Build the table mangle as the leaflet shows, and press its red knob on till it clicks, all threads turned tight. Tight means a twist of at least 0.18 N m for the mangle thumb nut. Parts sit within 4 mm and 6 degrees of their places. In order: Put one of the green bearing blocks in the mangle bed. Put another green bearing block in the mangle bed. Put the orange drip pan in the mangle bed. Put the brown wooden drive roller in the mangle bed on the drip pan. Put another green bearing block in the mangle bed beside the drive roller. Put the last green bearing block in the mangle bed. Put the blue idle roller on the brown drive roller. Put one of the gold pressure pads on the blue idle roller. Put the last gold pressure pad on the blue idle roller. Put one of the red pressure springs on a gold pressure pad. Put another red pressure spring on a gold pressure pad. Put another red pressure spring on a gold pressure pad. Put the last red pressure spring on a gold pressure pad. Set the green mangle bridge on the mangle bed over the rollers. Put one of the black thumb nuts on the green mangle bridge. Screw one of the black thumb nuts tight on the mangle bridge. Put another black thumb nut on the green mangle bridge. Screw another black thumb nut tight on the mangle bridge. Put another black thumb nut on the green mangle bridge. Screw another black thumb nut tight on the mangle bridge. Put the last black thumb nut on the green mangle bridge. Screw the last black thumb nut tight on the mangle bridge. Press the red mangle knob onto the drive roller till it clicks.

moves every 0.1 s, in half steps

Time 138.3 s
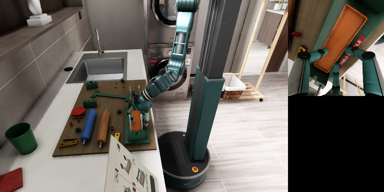C534 R490652425483598499598517506053t500468652i532518652m469518653e545604487

R498500504
R499502506
Ri501500501
R500500504
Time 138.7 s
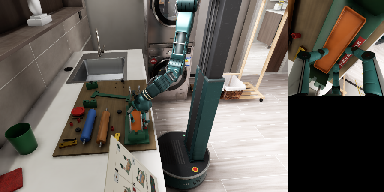C534 R490652426483598499598517506054t500467652i532519653m468518653e545605488

hold
hold
Ri499500499
R500500500500500498500
R500500500501500492500
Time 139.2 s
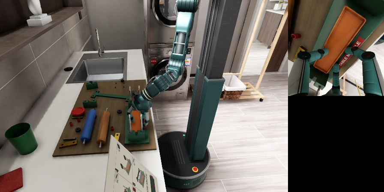C534 R490652427484599499598516506053t500467652i532518652m468518653e545605488

R502500500502500482500
R500500500500500476500
R500502500500500476500
R498502500502500480500
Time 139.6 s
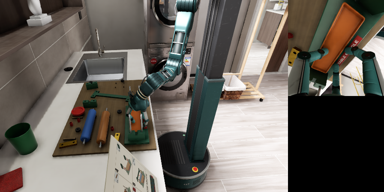C534 R491653427500600500600500507053t500468652i531518652m468518653e542603485

R498502500501500484500
R500502502501500490500t500499501
Rt500498501
R503504506t500497501
